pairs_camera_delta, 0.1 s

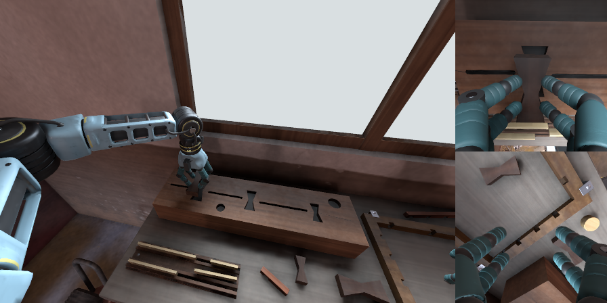R 507 259 363, 0 78 63, -78 39 -48, 57, tips 19 -37 131, 19 37 131, -19 37 131, -19 -37 131. L -106 97 582, 0 78 63, 98 13 -16, 21, tips 18 19 131, 19 -18 131, -19 -19 130, -19 19 131. Base. Head 12 39. Camera 590, 0 -78 -63

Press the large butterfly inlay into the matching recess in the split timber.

R: position x=-1 y=-1 z=+0 rotation rx=+0.0 ry=+0.0 rz=-0.1 grip=+1 thumb thumb_x=+0 thumb_y=+0 thumb_z=+0 index index_x=+0 index_y=+0 index_z=+0 middle middle_x=+0 middle_y=+0 middle_z=+0 ring ring_x=+0 ring_y=-1 ring_z=+0 | L: position x=+1 y=+5 z=+8 rotation rx=+0.0 ry=+0.0 rz=+0.0 grip=-15 thumb thumb_x=+0 thumb_y=-9 thumb_z=-2 index index_x=+0 index_y=+15 index_z=-5 middle middle_x=+0 middle_y=+15 middle_z=-6 ring ring_x=+0 ring_y=-16 ring_z=-5
